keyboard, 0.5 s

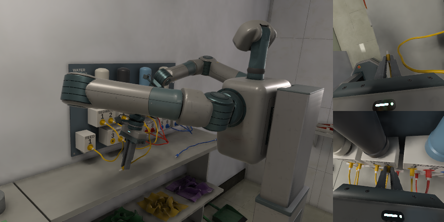R -149 369 1320, -55 82 12, 62 31 72, 14. L -143 515 1033, -18 97 -14, -65 -1 76, 13. Camera 590, 2 25 97, 100 -6 0

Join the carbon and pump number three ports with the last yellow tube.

R> x14 L> d15 r35 w30 e20 j2 x13
